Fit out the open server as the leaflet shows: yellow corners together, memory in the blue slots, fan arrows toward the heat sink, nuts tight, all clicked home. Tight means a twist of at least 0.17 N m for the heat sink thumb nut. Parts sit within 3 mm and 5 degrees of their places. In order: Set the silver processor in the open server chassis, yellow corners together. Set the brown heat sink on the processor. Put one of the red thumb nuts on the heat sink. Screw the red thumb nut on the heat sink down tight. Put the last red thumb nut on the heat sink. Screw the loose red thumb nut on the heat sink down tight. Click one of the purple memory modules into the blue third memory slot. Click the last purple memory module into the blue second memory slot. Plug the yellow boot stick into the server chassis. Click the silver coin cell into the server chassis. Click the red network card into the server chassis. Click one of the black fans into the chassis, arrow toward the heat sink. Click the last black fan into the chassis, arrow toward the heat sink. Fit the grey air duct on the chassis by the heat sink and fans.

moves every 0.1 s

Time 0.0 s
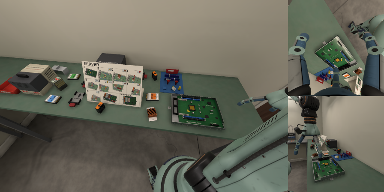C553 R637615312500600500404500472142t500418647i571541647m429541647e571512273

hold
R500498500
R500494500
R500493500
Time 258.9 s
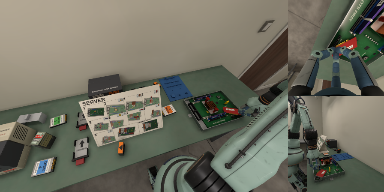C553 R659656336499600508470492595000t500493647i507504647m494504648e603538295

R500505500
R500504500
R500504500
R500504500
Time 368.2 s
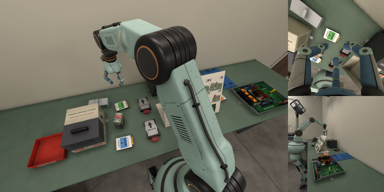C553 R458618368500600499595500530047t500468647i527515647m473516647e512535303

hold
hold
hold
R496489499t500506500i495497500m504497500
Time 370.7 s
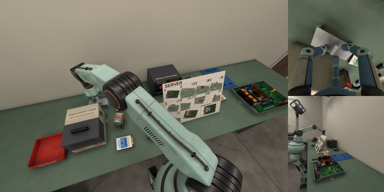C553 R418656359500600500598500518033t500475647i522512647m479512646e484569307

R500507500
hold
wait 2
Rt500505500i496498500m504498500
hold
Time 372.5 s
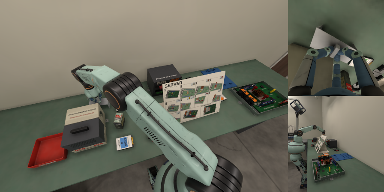C553 R418658359500600500598500518006t500486646i505508643m494508643e484569307

hold
hold
R500491500
R501479500
R507465501500501500500
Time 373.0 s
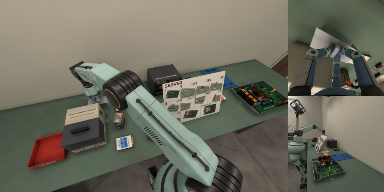C553 R419652359500600500598500518006t500486646i505508643m495508643e484567307

R517456501500502500500
R530454503500503500500
R541457505500505499500
R547457506499506499500
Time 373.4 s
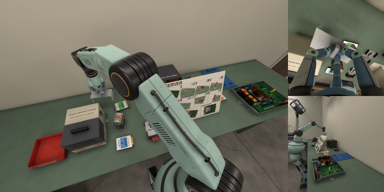C553 R433632361500600501599500512006t500486646i505508643m495508643e494550304

R547457505499506500500
R546458505500506500500
R547458505500506499500
R547459505499506499500
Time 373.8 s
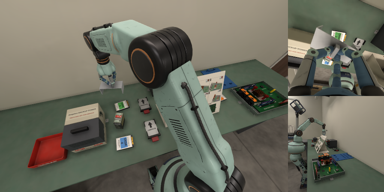C553 R453614363500600501600500503006t500486646i505508643m495508643e508534300

R548459505499506499500
R550462504500506499500
R552466503500506500500
R555469501499506500500
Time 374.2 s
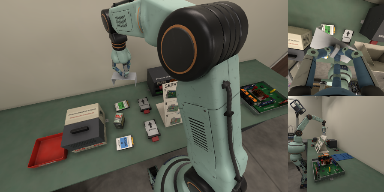C553 R475598365499600500600501494006t500486646i505508643m495508643e522523294

R556473500499507499500
R557478499500510499500
R559482498500513499500
R561487497500514499500
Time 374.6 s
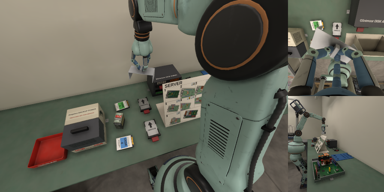C553 R497590364499600500598501480006t500486646i505508643m495508643e535516286

R562491496499514499500
R562495494499514499500
R562499493500514499500
R563501493500514499500
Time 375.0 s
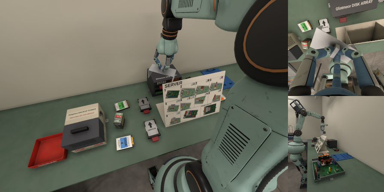C553 R528588362499600500591501458006t500486646i505508643m495508643e543512278

R562501493500514499500
R563501493500514499500
R562501493500513499500
R563501493500514499500
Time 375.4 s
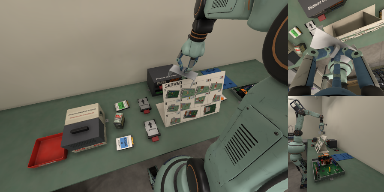C553 R555588359499600500580501440006t500486646i505508643m495508643e548510273

R563501493500514499500
R563501493499514499500
R563502493499513499500
R563502494500514499500
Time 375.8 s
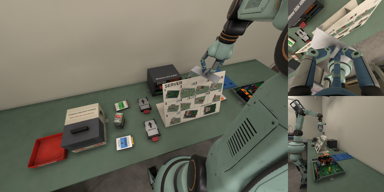C553 R582588355499600500566501425006t500486646i505508643m495508643e553510274

R563502494500514499500
R564503494500514499500
R562506495500514499500
R562511497500514499500
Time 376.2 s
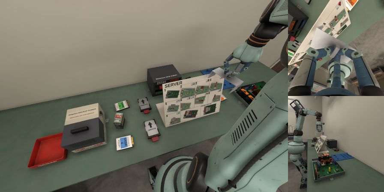C553 R609590353499600500549501413006t500486646i505508643m495508643e561513280

R561517500500514499500
R559523503500512499500
R556528505500509499500
R553534507500505499500
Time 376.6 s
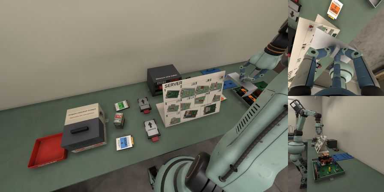C553 R633600354499600500534500406006t500486646i505508643m495508643e575520289

R550539510500503499500
R546543513
R542546514
R538549515500500499500
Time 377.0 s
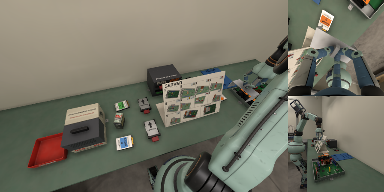C553 R653619359499600500532500405006t500486646i505508643m495508643e591533299

R534546515500501499500
R526538512
R517526509
R508513505
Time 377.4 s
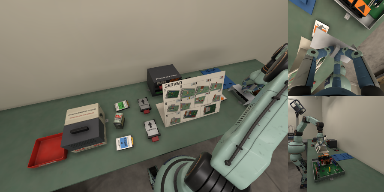C553 R663633363499600499531500405006t500486646i505508643m495508643e602547306

R502504502
hold
hold
B500499500
B500495500
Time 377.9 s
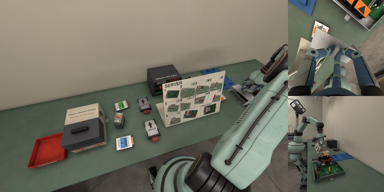C553 R663633363500600500531500405006t500486646i505508643m495508643e602547306

B500489500
B501483500
B501478500
R501501501 B501473499
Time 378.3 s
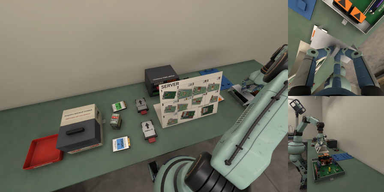C553 R663633363500600500531500405006t500486646i505508643m495508643e602547306

B501470499
B501467500
B501465500
B501465499
